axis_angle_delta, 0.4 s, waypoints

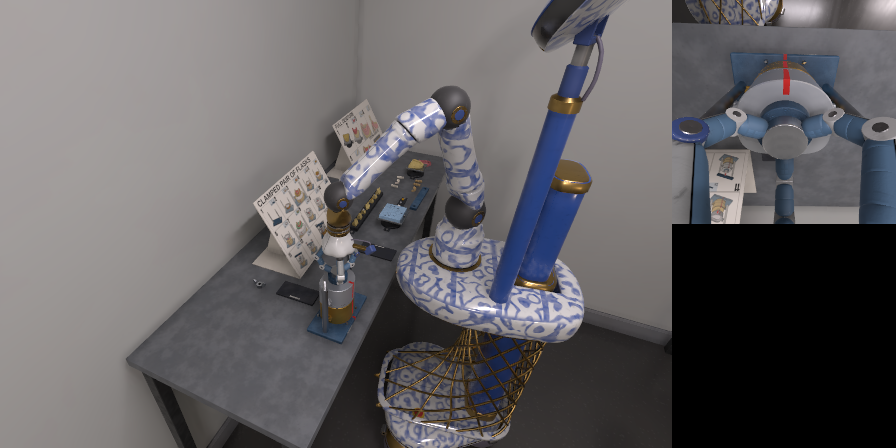R 380 220 164, 1 1 -100, 62 79 1, 34, tips 0 -25 132, 22 13 132, -20 12 132. Base. Camera 177 995 902, 21 -79 -58, -97 -26 0

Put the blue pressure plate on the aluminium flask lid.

position: 0.0 0.0 0.1; gripper: 3.1; thumb: 0.0 -0.1 0.0; index: 0.1 0.0 0.0; middle: -0.1 0.0 0.0
base: 0.0 0.0 0.0
